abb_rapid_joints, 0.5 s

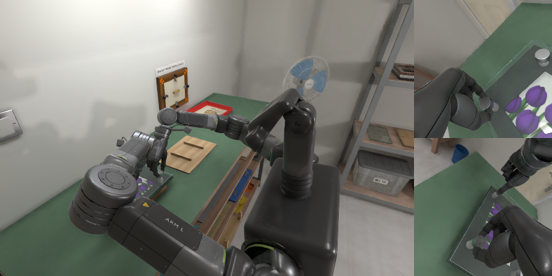R joints 97 33 -74 79 113 -80 -48, 536 -87 90, 0 0 -100, -8 100 0, 10, tips 15 28 124, 15 62 125, 6 45 63, -10 42 56, -22 42 51. L joints 125 11 -116 83 97 -105 142, 533 112 90, 0 0 -100, -18 -98 0, 9, tips 15 -30 124, 15 -63 125, 7 -45 63, -10 -42 56, -22 -42 51. Torso joints 198. Base. Camera 43 441 652, 41 -76 -50, -88 -48 1
T_ROB_R: MoveAbsJ [96.7,32.8,-73.6,79.1,113.1,-79.8,-47.7], vmax, fine, tool0;
T_ROB_R: g_MoveTo 10.0;
T_ROB_R: Set_thumb [15.1,28.4,124.3];
T_ROB_R: Set_index [15.3,62.0,125.2];
T_ROB_R: Set_middle [6.4,44.7,62.9];
T_ROB_R: Set_ring [-10.3,42.0,56.1];
T_ROB_R: Set_little [-21.9,41.5,51.2];
T_ROB_L: MoveAbsJ [125.4,10.5,-115.6,82.8,97.3,-105.1,141.6], vmax, fine, tool0;
T_ROB_L: g_MoveTo 9.3;
T_ROB_L: Set_thumb [15.3,-29.7,123.7];
T_ROB_L: Set_index [15.2,-63.4,125.0];
T_ROB_L: Set_middle [6.8,-44.5,62.8];
T_ROB_L: Set_ring [-10.1,-42.2,56.0];
T_ROB_L: Set_little [-22.1,-42.2,50.6];
Set_torso [197.5];
Set_base [0.0,0.0,0.0];

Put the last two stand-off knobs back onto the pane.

T_ROB_R: MoveAbsJ [95.7,32.8,-73.8,79.3,112.6,-79.0,-48.0], vmax, fine, tool0;
T_ROB_R: g_MoveTo 0.0;
T_ROB_R: Set_thumb [16.7,39.4,121.4];
T_ROB_R: Set_index [17.3,50.9,121.5];
T_ROB_R: Set_middle [6.4,44.7,63.6];
T_ROB_R: Set_ring [-10.5,42.2,56.0];
T_ROB_R: Set_little [-21.5,41.5,51.0];
T_ROB_L: MoveAbsJ [124.6,10.9,-115.9,83.6,96.8,-104.4,142.4], vmax, fine, tool0;
T_ROB_L: g_MoveTo 0.0;
T_ROB_L: Set_thumb [15.9,-39.2,121.5];
T_ROB_L: Set_index [16.9,-53.6,122.7];
T_ROB_L: Set_middle [6.8,-44.5,62.7];
T_ROB_L: Set_ring [-10.5,-41.7,56.7];
T_ROB_L: Set_little [-21.7,-42.2,50.5];
